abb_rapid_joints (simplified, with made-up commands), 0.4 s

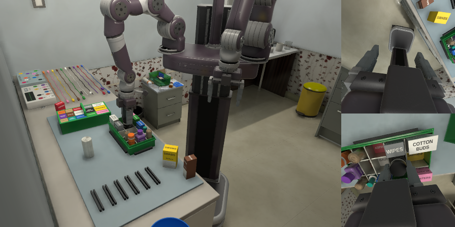R joints 33 47 34 112 1 -17 6, 283 -336 97, 5 -4 -100, -64 -77 0, 40. L joints -18 4 35 115 0 26 18, 336 100 299, 0 0 -100, 0 -100 0, 94. Torso joints 871. Base. Camera 1185 134 718, -83 -24 -50, -28 96 2
T_ROB_R: MoveAbsJ [33.3,46.8,34.5,111.7,0.6,-16.9,5.8], v10, fine, tool0;
T_ROB_R: g_MoveTo 40.4;
T_ROB_L: MoveAbsJ [-17.8,4.4,35.4,114.6,-0.1,25.6,17.8], v10, fine, tool0;
T_ROB_L: g_MoveTo 94.0;
Set_torso [870.5];
Set_base [0.0,0.0,0.0];

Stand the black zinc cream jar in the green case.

T_ROB_R: MoveAbsJ [33.4,50.8,35.3,108.2,0.5,-18.4,5.8], v60, fine, tool0;
T_ROB_R: g_MoveTo 38.5;
T_ROB_L: MoveAbsJ [-17.8,4.4,35.4,114.6,-0.1,25.6,17.9], v10, fine, tool0;
Set_base [0.1,0.1,0.0];
